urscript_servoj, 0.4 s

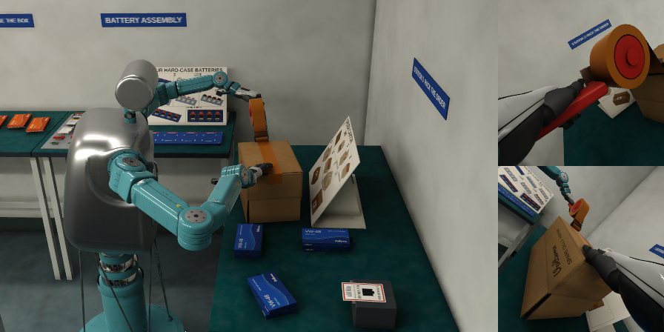R joints 83 57 -74 124 64 -38 21, 507 -95 144, 23 30 -93, 56 74 37, 31, tips 56 104 74, 27 145 94, 3 155 97. L joints 88 76 -66 83 116 -46 -21, 607 420 222, 29 -33 -90, -87 29 -39, 0, tips 64 -97 77, 22 -42 76, 5 -42 69. Torso joints 220. Base. Camera 221 -1725 1066, 14 88 -45, 99 -16 -1
servoj([1.4459, 0.9944, -1.2960, 2.1630, 1.1125, -0.6704, 0.3578]) # right
rq_move(173) # right
set_thumb([0.056, 0.104, 0.074]) # right
set_index([0.027, 0.145, 0.094]) # right
set_middle([0.003, 0.155, 0.097]) # right
servoj([1.5436, 1.3331, -1.1589, 1.4517, 2.0269, -0.7965, -0.3670]) # left
rq_move(255) # left
set_thumb([0.064, -0.097, 0.077]) # left
set_index([0.022, -0.042, 0.076]) # left
set_middle([0.005, -0.042, 0.069]) # left
set_torso([0.220])
set_base([0.000, 0.000, 0.0000])

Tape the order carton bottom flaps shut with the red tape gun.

servoj([1.4519, 0.9839, -1.3045, 2.1560, 1.1174, -0.6992, 0.3593]) # right
rq_move(217) # right
set_thumb([0.052, 0.106, 0.074]) # right
set_index([0.026, 0.138, 0.103]) # right
set_middle([0.005, 0.151, 0.104]) # right
servoj([1.4956, 1.3292, -1.1461, 1.4180, 2.0996, -0.7757, -0.4315]) # left
set_thumb([0.064, -0.096, 0.080]) # left
set_index([0.023, -0.042, 0.069]) # left
set_middle([0.005, -0.045, 0.062]) # left
set_base([0.000, 0.000, -0.0004])
